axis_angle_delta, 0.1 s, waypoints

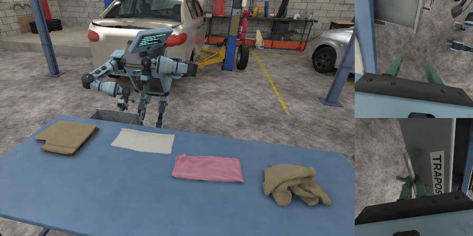R 477 -97 723, 73 0 -68, 68 0 73, 12. L 478 134 959, 16 0 -99, -99 1 -16, 58. Base. Camera 1824 629 1588, -84 -17 -51, -21 98 2

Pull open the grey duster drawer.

right position: -0.6 -0.1 0.0; rotation: -0.38 0.93 0.01 1.3; gripper: 0.0
left position: 0.0 0.0 0.0; rotation: -0.20 -0.98 0.03 0.7
base: -0.1 0.0 0.0
